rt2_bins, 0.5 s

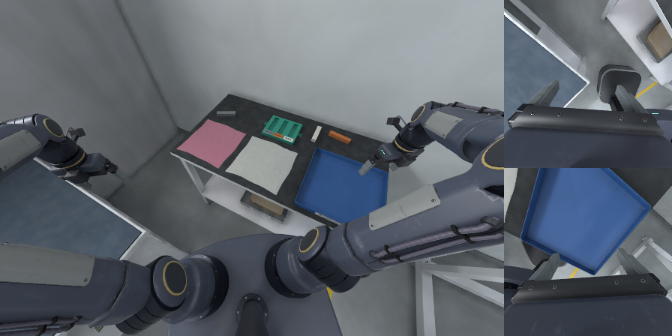R 292 -510 978, 0 0 -100, 0 -100 0, 110. L 384 409 992, 0 0 -100, 0 -100 0, 110. Base. Camera 41 -13 1474, 55 -9 -83, -17 -99 0

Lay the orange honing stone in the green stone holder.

0 128 128 128 128 128 128 0 128 127 128 128 128 128 0 153 85 156
